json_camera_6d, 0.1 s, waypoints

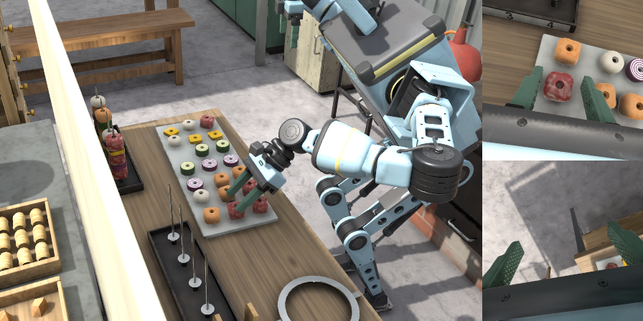R 146 -385 1566, -2 81 59, 20 58 -79, 110. L -11 92 1202, -68 71 20, -37 -56 74, 51. Base. Camera 848, 2 -81 -59
{"right": {"position": [0.146, -0.385, 1.566], "rotation": [0.981, -0.099, 0.170, 0.195, 0.583, -0.789], "gripper": 0.110}, "left": {"position": [-0.011, 0.092, 1.202], "rotation": [-0.639, -0.428, -0.639, -0.369, -0.559, 0.743], "gripper": 0.051}, "base": [0.000, 0.000, 0.000]}

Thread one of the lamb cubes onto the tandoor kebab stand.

{"right": {"position": [0.146, -0.385, 1.566], "rotation": [0.981, -0.099, 0.170, 0.195, 0.583, -0.789], "gripper": 0.110}, "left": {"position": [-0.011, 0.105, 1.211], "rotation": [-0.639, -0.428, -0.640, -0.369, -0.559, 0.742], "gripper": 0.051}, "base": [0.000, 0.000, -0.001]}
